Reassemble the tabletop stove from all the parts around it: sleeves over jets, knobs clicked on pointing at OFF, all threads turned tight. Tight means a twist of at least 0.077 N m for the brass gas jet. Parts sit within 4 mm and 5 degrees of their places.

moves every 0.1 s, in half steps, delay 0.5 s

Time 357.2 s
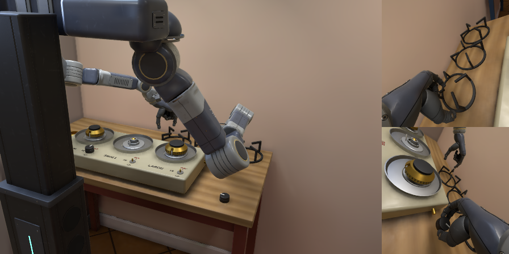C522 R529634517501600501454500589028t515524624i524568625m507568625r490540559l479541553e524587421 L473630582500600501414500448042t514493624i515414626m506456574r490460566l479461560e383561534

R447488452498466501500
R448488454500466500500
R446488454500466500500
R445490453498464501500e504494488
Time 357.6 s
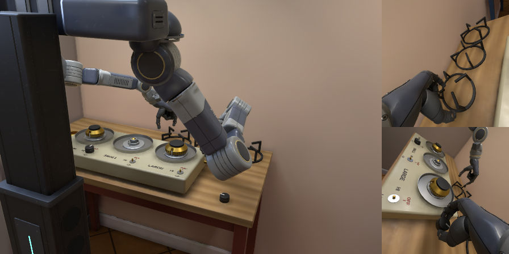C522 R519628508500600501432499574028t515524624i524567625m507568625r490541556l478542551e525586417 L473630582500600501414500448042t514493624i515414626m506456574r490460566l479461560e383560534

R447492452498464501500e506492489
R447496452498466501500
R454504460500470500500
R467514470500474500500
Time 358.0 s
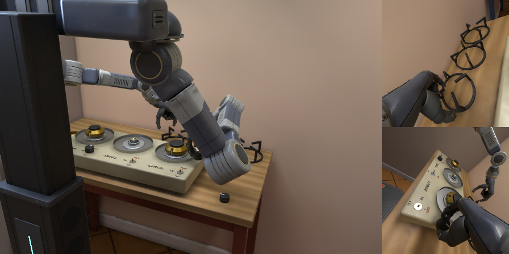C522 R509626500500600501418500557028t515524624i524567625m507568625r490543556l478542551e523586412 L473630582500600501414500448042t514493624i515414626m506456574r490460566l479461560e383560534

R480514482499480503500
hold
hold
hold
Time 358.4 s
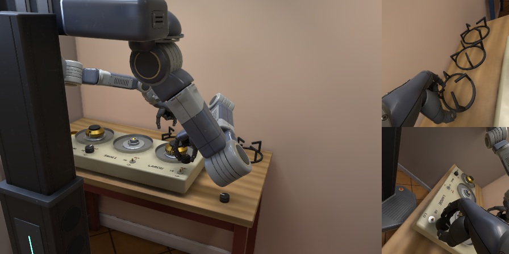C522 R496624488500600500405500530028t515524624i524567625m507568625r490543556l478542551e523585409 L473630582500600501414500448042t514493624i515414626m506456574r490460566l479461560e383561534

hold
R499502498
R497506499
R497510499
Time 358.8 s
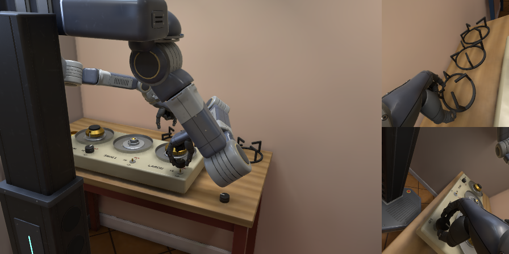C522 R493627485499600500402499519028t515524624i524567625m507568625r490543556l478542551e523585408 L473630582500600501414500448042t514493624i515414626m506456574r490460566l479461560e383560534

R499510498
R499510498
R497510497
R497510497
R499510498t502517496
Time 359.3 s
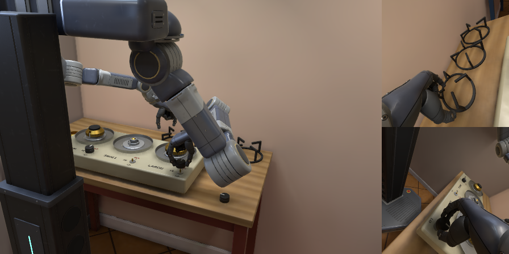C522 R493627485499600500402499519028t515524624i524567625m507568625r490543556l478542551e523585408 L473630582500600501414500448042t514493624i515414626m506456574r490460566l479461560e383560534

R499512498
R499512498
R499510498
R499506496
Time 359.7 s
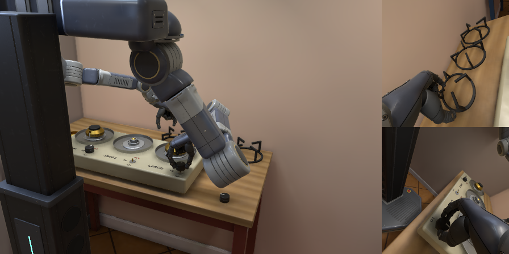C522 R493630485499600500402499519028t515524624i524567625m507568625r490543556l478542551e522586408 L473630582500600501414500448042t514493624i515414626m506456574r490460566l479461560e383560534

hold
hold
R499500498
hold
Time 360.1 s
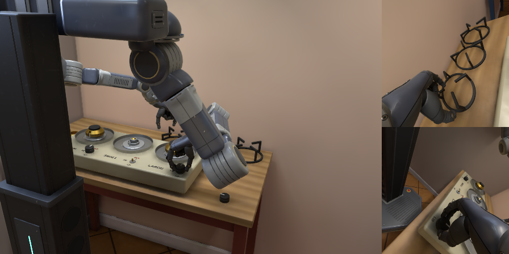C522 R493632485499600500402499520028t515524624i524568625m507568625r490543556l478542551e521586408 L473630582500600501414500448042t514493624i515414626m506456574r490460566l479461560e383560534

hold
hold
hold
R499498498
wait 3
Rt502511498i499495499m500495499
Rt500502500i500499500m500499500
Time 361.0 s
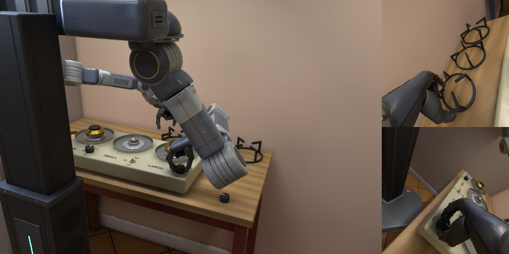C522 R493633485499600500402499520028t515524624i524567625m507568625r490543556l478542551e521586408 L473630582500600501414500448042t514493624i515414626m506456574r490460566l479461560e383561534

Rt500499500i500501500m500501500
Rt500498500i500502500m500502500
Rt500497500i500504500m500504500
Rt500494500i500508500m500507500r500499501l500499501
R497500499m500507500r500499502
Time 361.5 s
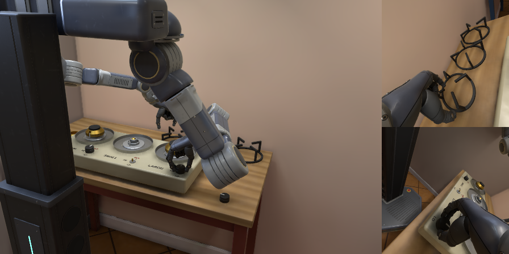C522 R493633485499600500402499520029t515524624i524568625m507568625r490543556l478542551e521586408 L473630582500600501414500448042t514493624i515414626m506456574r490460566l479461560e383560534

R497500499t500497500r500498506l501498505
Rt500499500r500499504l501499504
Rr501497504l501498504
R497494499r500499505l500499505
R497482499
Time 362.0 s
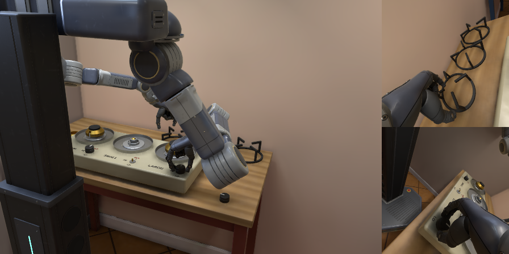C522 R493633485499600500402499519037t515520624i524573626m507572625r490543556l478542551e521586408 L473630582500600501414500448042t514493624i515414626m506456574r490460566l479461560e383560534

R499474498
R499470496
R497474499r500500501
R497486499l501500500
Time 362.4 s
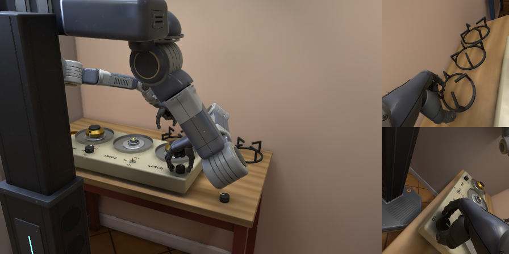C522 R493633485499600500402499519045t515517624i524577626m507577625r490541561l478540555e521586408 L473630582500600501414500448042t514493624i515414626m506456574r490460566l479461560e383560534

hold
hold
R488500502
R476500505
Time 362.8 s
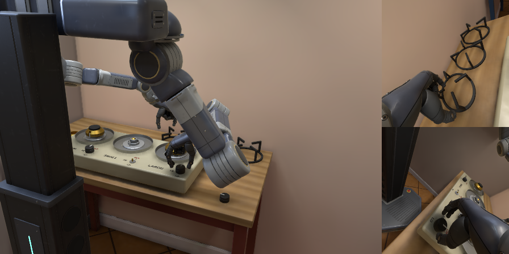C522 R493628485499600500402499520046t515517624i524577626m507577625r490540565l478539559e522585408 L473630582500600501414500448042t514493624i515414626m506456574r490460566l479461560e383560534

R471500507
R472500506
R474502506
R479502506
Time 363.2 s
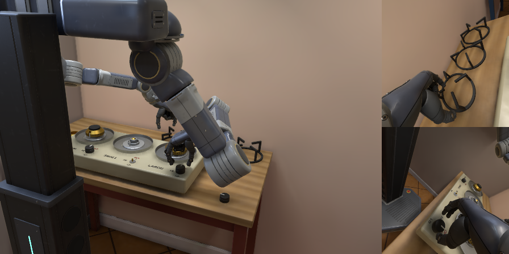C522 R493626485499600500402499519046t515517624i524577626m507577625r490540566l479539560e523585408 L473630582500600501414500448042t514493624i515414626m506456574r490460566l479461560e383560534

R486502503
hold
hold
hold
